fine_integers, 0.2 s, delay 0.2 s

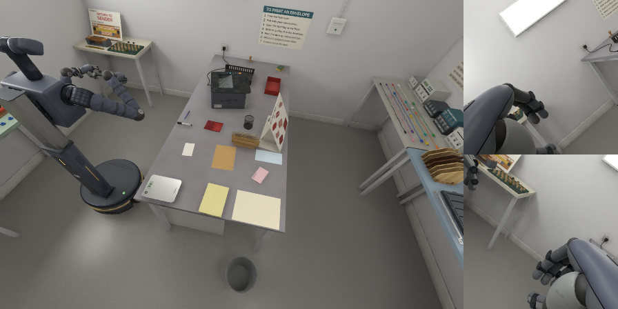R 489 -104 270, 23 17 -96, 94 23 27, 17, tips 15 31 124, 21 62 126, 4 63 125, -13 63 122, -28 65 109. L 541 134 270, 54 -15 -83, -81 17 -56, 36, tips 15 -22 124, 24 -73 126, 6 -73 125, -10 -40 66, -21 -40 60. Base. Camera -644 -1276 1189, 61 11 -78, 26 -96 6
48937,-10437,26994,18535,23953,4283,1651,1464,3096,12428,2094,6227,12557,396,6267,12546,-1285,6344,12203,-2794,6534,10936,54120,13450,26991,-17045,21153,-6774,3600,1518,-2161,12396,2358,-7255,12557,595,-7268,12499,-986,-4036,6587,-2108,-3952,5950,0,0,0

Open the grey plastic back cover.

49036,-10559,26915,18543,23967,4282,1694,1461,3061,12471,2092,6233,12551,398,6272,12551,-1285,6278,12202,-2785,6521,10934,54222,13324,26912,-17053,21166,-6765,3593,1539,-2187,12408,2359,-7321,12571,669,-7198,12564,-994,-4034,6553,-2081,-3955,5954,11148,-521,-996
